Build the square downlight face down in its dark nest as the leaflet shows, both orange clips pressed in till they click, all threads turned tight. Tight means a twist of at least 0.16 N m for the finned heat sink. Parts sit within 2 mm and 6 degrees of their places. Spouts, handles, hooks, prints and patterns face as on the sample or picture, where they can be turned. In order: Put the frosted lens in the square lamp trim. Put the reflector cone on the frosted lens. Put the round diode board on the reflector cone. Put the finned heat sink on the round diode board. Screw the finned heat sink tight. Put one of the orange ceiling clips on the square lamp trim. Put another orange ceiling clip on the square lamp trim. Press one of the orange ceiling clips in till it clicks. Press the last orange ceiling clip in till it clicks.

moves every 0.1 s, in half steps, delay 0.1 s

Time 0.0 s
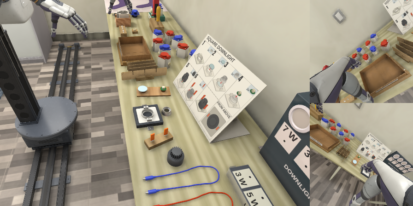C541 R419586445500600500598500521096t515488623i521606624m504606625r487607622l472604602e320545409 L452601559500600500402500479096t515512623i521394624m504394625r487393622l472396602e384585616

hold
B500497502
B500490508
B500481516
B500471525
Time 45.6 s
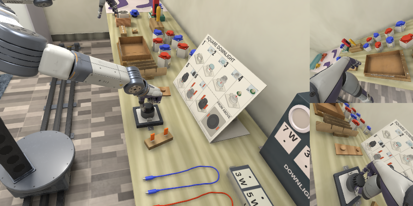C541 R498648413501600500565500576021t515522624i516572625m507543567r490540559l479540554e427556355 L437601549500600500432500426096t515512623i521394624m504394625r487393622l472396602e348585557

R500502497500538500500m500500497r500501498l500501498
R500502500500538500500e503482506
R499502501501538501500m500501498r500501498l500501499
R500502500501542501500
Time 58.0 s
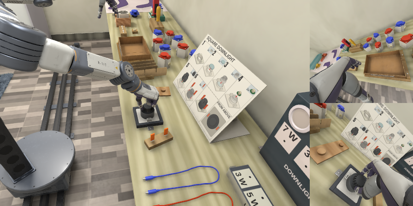C541 R498648413500600500595499530022t515522624i515572625m507545563r490542556l478542551e427553356 L437601549500600500432500427096t515512623i521394624m504394625r487393622l472396602e348585556

R501502499499588501500
R501502499500610500500
R501502499500618500500
R501502499500620500500
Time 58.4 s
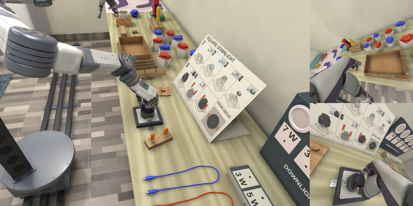C541 R498648413501600500595500469022t515521624i515572625m507545563r490543556l478542550e431559359 L437601549500600500432500426096t515512623i521394624m504394625r487393622l472396602e348585557

R501502499499620501500
R500502500499620501500
R500502500499622501500
R500502500500600503500t502512498i501490498e538538563
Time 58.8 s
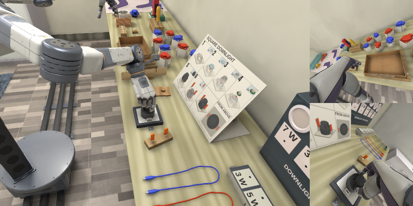C541 R498648413501600500543500410022t515521624i516571625m507545563r490543556l478542550e441571370 L437601549500600500432500426096t515512623i521394624m504394625r487393622l472396602e348585557

R500502500500564503500t501500500i500499500
R501500499500506503500t500498500i500502500
R500500497500442500500t500496500i500504500
R499500499500398500500i500504500
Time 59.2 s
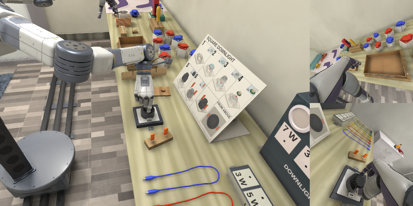C541 R498648413500600500515500401026t515518625i515573625m507545563r490543556l478542550e446576378 L437601549500600500432500427096t515512623i521394624m504394625r487393622l472396602e348585557

R499498499500382500500
R499498501500380500500t500499500
R500498500500380500500m500499504r500499502l500499501
R499500501501378501500t501500500m500499506r500498506l501498505e442444439
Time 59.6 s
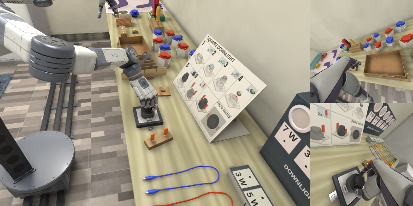C541 R498648413500600499581499441030t515516625i515576626m507545563r490543556l478542550e438567366 L437601549500600500432500427096t515512623i521394624m504394625r487393622l472396602e348585557

R499498501501378501500m500500507r500499505l500498504
R499498501503392500500t500501500i500501500m500500506r500499503l501498506
R501500499501414499500m500500505r500498504
R503500500501436499500m500500504l501500504
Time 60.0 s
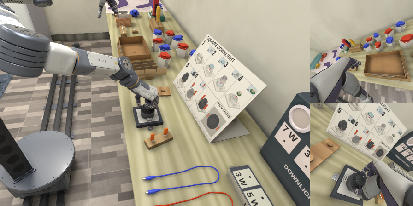C541 R497648413500600499599500514029t515516625i515577626m507544571r490541561l478539556e428557356 L437601548500600500432500427096t515512623i521394624m504394625r487393622l472396602e348585557

R501500501500444500500l500500502
R500498500501448501500r500500502e503470509
R501498499503454500500l500500501
R501500499501460499500
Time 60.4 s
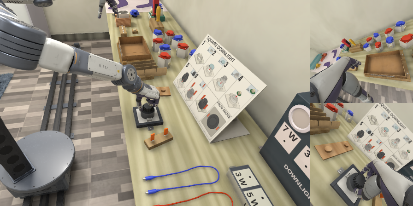C541 R497648413499600500586501550029t515516625i515577626m507544574r490539565l478539559e427553356 L437601549500600500432500426096t515512623i521394624m504394625r487393622l472396602e348585557

R503498500500464497500r500501501e500512497
R501500499500466500500
R500500500500464500500
R499502501500462500500
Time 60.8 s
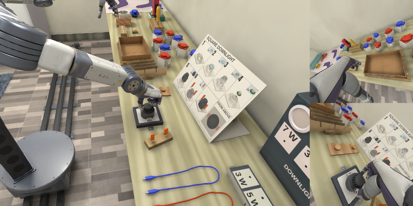C541 R498648413500600500569500572029t515516625i515577626m507544574r491540566l479539560e427554356 L437601549500600500432500427096t515512623i521394624m504394625r487393622l472396602e348585557

R499500501500456500500
R499500501500442500500
R499500501500428500500
R500500503500414500500
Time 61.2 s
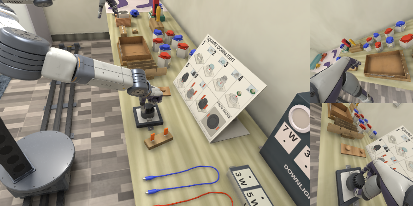C541 R498648413500600500544500590029t515516625i515577626m507544574r491540566l479539560e427559356 L437601549500600500432500427096t515512623i521394624m504394625r487393622l472396602e348585557

R501500501500400500500
R501500501500396500500t500505500i500495500
R500500500500414500500
R497502500499444501500t500505500i500495500
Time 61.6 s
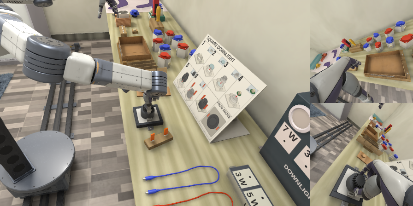C541 R498648414500600501480499598026t515519625i515575626m507544574r491540566l479539560e436566363 L437601549500600500432500426096t515512623i521394624m504394625r487393622l472396602e348585557

R499500499499472501500t500505500i500499500
R499500499t500506499i500493499l500500499
Rt501514497i502485497m500500497r500500497l500500497
Rt501521494i503477493l501500497
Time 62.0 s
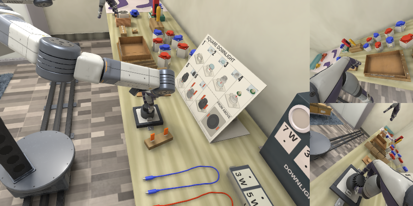C541 R498648414500600501462499593022t515522625i515573626m507544573r491540565l478539559e440569369 L437601549500600500432500427096t515512623i521394624m504394625r487393622l472396602e348585557

R500500500500502500500i503478494m500500497
R499502499500512500500t501522494i503477493m500500497r499500497l501501498
R499502499500530500500i503478494m500500497l501500498
R500504500500560500500m500500497r500500497l500500498
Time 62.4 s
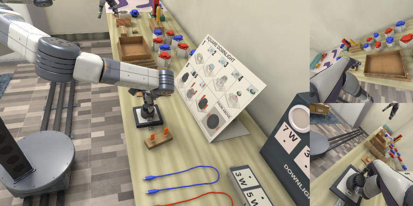C541 R498648414500600501467499594021t514522624i515572625m507544570r490540562l479540556e440569368 L437601549500600500432500427096t515512623i521394624m504394625r487393622l472396602e348585557

R501504499499588499500t503522494m500500497r500500497l500500498
R501502499500600500500
R500504497500600500500t504522495m500500497r500501497l500501498
R501504499500588500500
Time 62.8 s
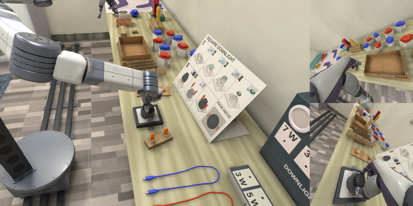C541 R498648414500600500532500595021t514522624i516572625m507544566r490540559l479540553e430561358 L437601549500600500432500426096t515512623i521394624m504394625r487393622l472396602e348585557

R501502499500564497500m500500497r500501498l500501498
R501504499501546499500
R500504497500538500500
R500504497500538500500m500501499r500501499l500501499e501480504
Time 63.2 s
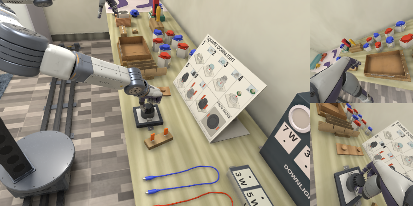C541 R498648413500600500563499578021t515522624i516572625m507544563r490541557l478541552e427557356 L437601549500600500432500426096t515512623i521394624m504394625r487393622l472396602e348585557

R500504497500536500500
R500504500500536500500
R500504500499536501500t504522494r499501499
R500504500499536501500
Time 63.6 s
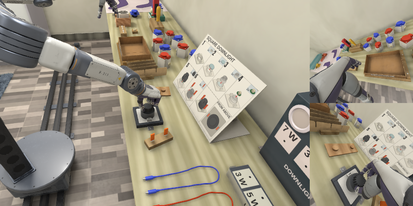C541 R498648413500600500580500560021t514522624i516572625m507545562r490542556l478542551e428552357 L437601549500600500432500426096t515512623i521394624m504394625r487393622l472396602e348585557

R500504500500536500500
R501504499500536500500
R501504499500536500500
R501504499497542500500
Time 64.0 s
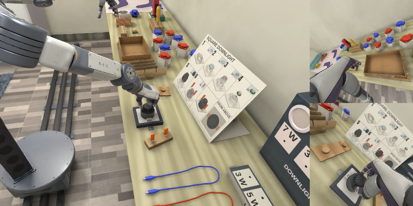C541 R498648413500600501592500539021t515522624i516572625m507545562r490543556l478542551e427552357 L437601549500600500432500427096t515512623i521394624m504394625r487393622l472396602e348585556

R500504500497566500500
R501504499500594500500
R501504499500610500500
R501504499497608500500
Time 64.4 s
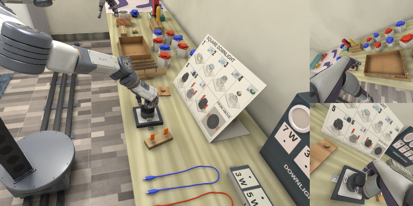C541 R498648413500600501599500490021t516522624i516572625m507545562r490543556l478542551e429556357 L437601549500600500432500426096t515512623i521394624m504394625r487393622l472396602e348585557

R501504499497584500500
R501506499497558500500
R500508497499542501500
R500508497499538501500t508523494i501479494
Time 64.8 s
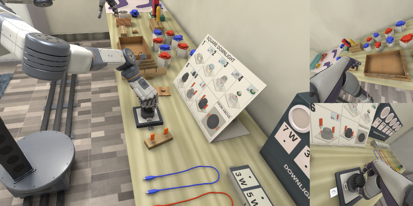C541 R498648414501600500581499442021t511522624i517571625m507545562r490543556l478542551e436565363 L437601549500600500432500426096t515512623i521394624m504394625r487393622l472396602e348585557

R499508496499538501500
R500508497497538503500t511523494
R500508497497538503500
R500508497499536501500
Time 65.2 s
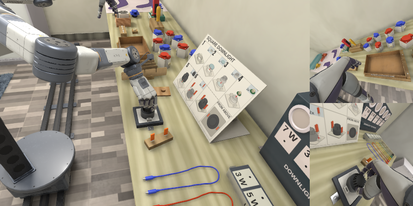C541 R498649413501600500562500422021t511522624i517571625m507545562r490543556l478542551e440570368 L437601549500600500432500426096t515512623i521394624m504394625r487393622l472396602e348585557

R500508497499524501500
Rt512523494
hold
Rt514523494i500479494
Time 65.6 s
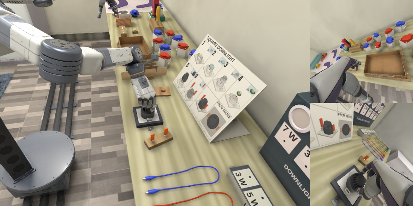C541 R498649413501600500555500416021t510522624i517571625m507545562r490543556l478542551e441571370 L437601549500600500432500427096t515512623i521394624m504394625r487393622l472396602e348585557

hold
R500504497499492501500
R501502499499478501500t514523494i502481495
R506500500500466500500t504511498i501491498
R506498503500462500500t496500500i501501500
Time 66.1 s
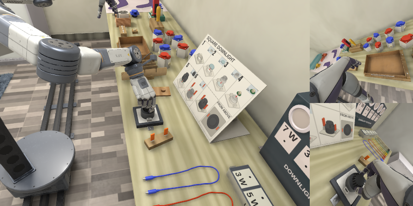C541 R497649413500600500560500420021t515522624i514571625m507545562r490543556l478542551e440570368 L437601548500600500432500427096t515512623i521394624m504394625r487393622l472396602e348585556

R506498503500468500500t494497500i501503500
R503498503t494495500i501504500
Rt499494499i501505500m500499503r500499502l500499502
Rt502495500i500504500m500498507r500499503l500499503
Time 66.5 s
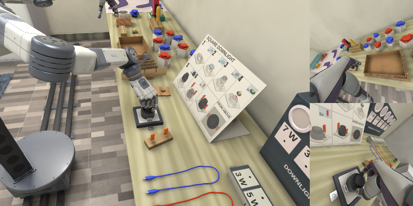C541 R498648413500600500575500434026t511518624i515574625m507545562r490543556l478542551e438567365 L437601549500600500432500426096t515512623i521394624m504394625r487393622l472396602e348585557

Rt503498500m500498508r500498507l501498506
R501496499m500499507r500500505l501499503
R501484499t502501500m500501505r500499503
R502468496500494500500r500500502l500500502
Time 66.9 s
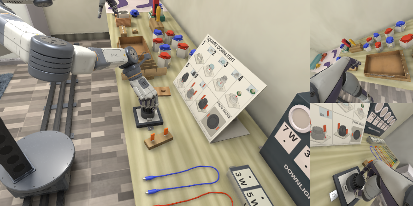C541 R498648413500600500575500434031t514514624i515578625m507543571r490541562l478540556e438567365 L437601549500600500432500426096t515512623i521394624m504394625r487393622l472396602e348585557

R510454482500470500500r500500502
R523450464500446500500t501507500i500493500m500500501r500500504l501499504e453452454
R540462437500434500500t500503500i500497500e443450449
R548480420501432501500t501510499i501491499m500500499r500499500l501500500e446452458
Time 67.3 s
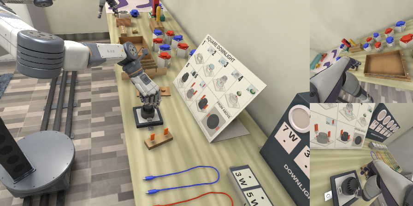C541 R500640410500600499586500449029t515516624i515577625m507544574r490541564l478540558e433561360 L437601549500600500432500427096t515512623i521394624m504394625r487393622l472396602e348585557

R554496409501430501500t500504500i500496500m499500500r500500501l500500501e454454469
R551506415500434500500e473472484
R543508432500444497500t499502501i499498501m500500501r500500501l500500501e490482496
R532512450500454497500t500499500i500501500e500486503
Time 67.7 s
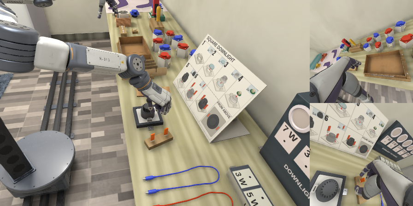C541 R510638394499600500600501493019t516523624i515570625m506544573r490540566l479539560e424553354 L437601549500600500432500427096t515512623i521394624m504394625r487393622l472396602e348585557

R525514460500460500500t500509498i501491498m500500499r500500498l500500498e506498506
R520514469500460500500t500502500i500498500m500500501r500500499l501500500e508516503
R513518479500456497500t501509499i501491499m500500499r500500499l501500499e500532494
R507520490500454497500t501513497i501487497m500500497r500500497l501500497e502544493
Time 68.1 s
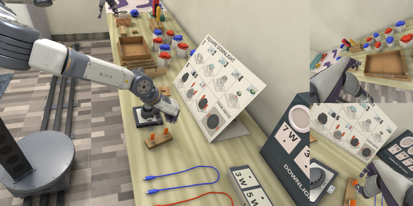C541 R515641385499600500597501523011t515528623i516565624m506543573r490540565l478539559e425553354 L437601549500600500432500426096t515512623i521394624m504394625r487393622l472396602e348585557

R503516494500464500500t499498501i499502501m500500501r500500501l500500501
R501508499500480500500t499493501m500500502l500500501
Ri499510502r500500502
hold
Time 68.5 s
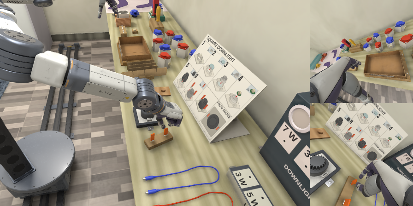C541 R517644383500600500589500545009t515530624i515564625m506543574r490540566l479539559e425559354 L437601548500600500432500427096t515512623i521394624m504394625r487393622l472396602e348585557

hold
R499514501500502500500
R500530503
R500538503
